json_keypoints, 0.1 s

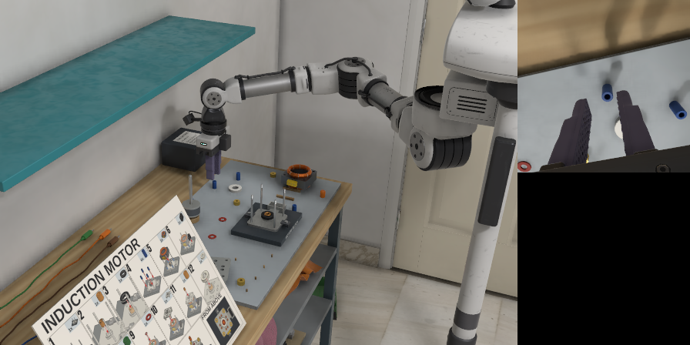R 825 -112 880, 0 1 -100, -1 -100 -1, 26. Base. Camera 102 1380 1733, 33 -83 -46, -93 -38 2
{"arm": {"points": [824.8, -112.6, 1000.0, 825.5, -88.8, 880.2, 825.2, -134.7, 879.8]}, "base": [0.0, 0.0, 0.000]}

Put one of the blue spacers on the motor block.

{"arm": {"points": [824.1, -116.2, 992.0, 824.8, -92.4, 872.2, 824.5, -138.3, 871.9]}, "base": [-0.1, 0.1, 0.000]}
